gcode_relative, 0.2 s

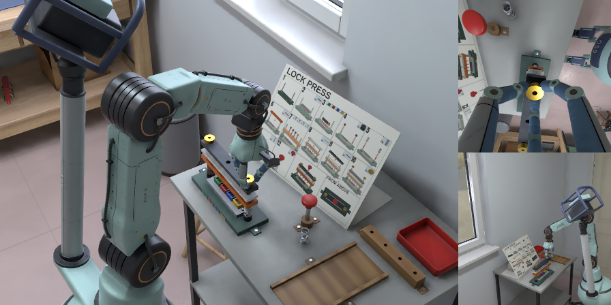R 323 60 968, 1 0 -100, -90 43 -1, 23, tips 0 -19 146, 18 9 146, -17 10 146. Base. Camera -353 -783 1990, 45 61 -65, 81 -59 0

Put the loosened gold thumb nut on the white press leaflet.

G91 G1 X0.0 Y0.2 Z1.4 A-0.2 B0.1 C17.4 S8.7
